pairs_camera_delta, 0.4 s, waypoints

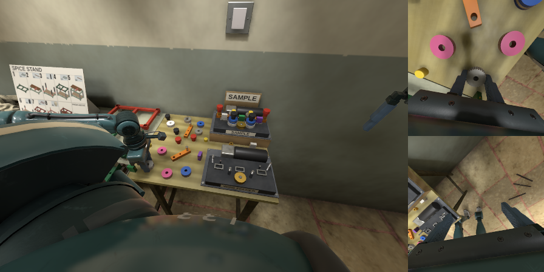R 458 -2 312, 0 72 69, 81 40 -42, 110. L -226 114 548, 0 72 69, 10 69 -72, 40. Base. Camera 478, 0 -72 -69

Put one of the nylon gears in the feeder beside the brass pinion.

R: position x=+1 y=+0 z=+0 | L: position x=+20 y=-36 z=-35 rotation rx=+0.1 ry=-0.1 rz=-0.1 grip=-3 | base forward=+0 left=+0 turn_left=+0.0
